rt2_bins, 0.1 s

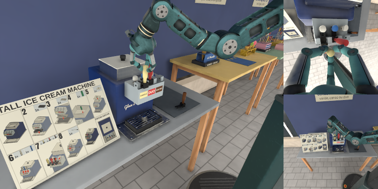R 130 553 1068, 37 -16 -91, 7 -98 20, 17, tips 0 -17 152, 13 8 152, -17 10 151. Base. Camera -566 617 1312, 88 -7 -47, -5 -100 5

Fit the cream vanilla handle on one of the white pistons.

0 131 130 127 128 128 128 251 128 128 128 128 128 128 128 128 128 128 128 128
